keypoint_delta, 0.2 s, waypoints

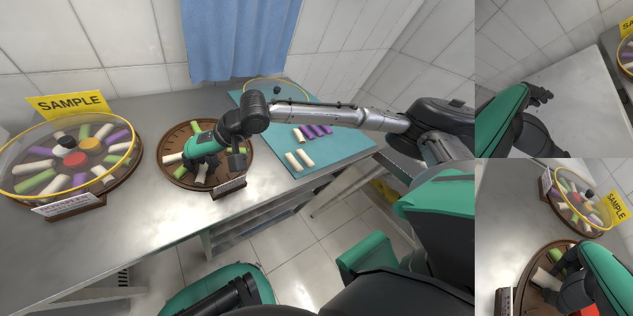R -57 361 236, 0 100 0, -100 0 8, 10, tips 15 30 124, 15 64 125, 7 45 63, -10 42 56, -22 42 51. L -535 89 -79, 0 100 0, 71 0 -71, 96, tips 15 12 123, 21 -106 124, 4 -106 125, -13 -107 122, -28 -104 102. Base. Head -26 38. Camera 388, 8 77 63, 99 -11 0

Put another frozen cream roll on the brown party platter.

R501505500488500501507499499t501507498i501494498m500500500r501499500l501499500 L500500500499499499501499500 B500500500
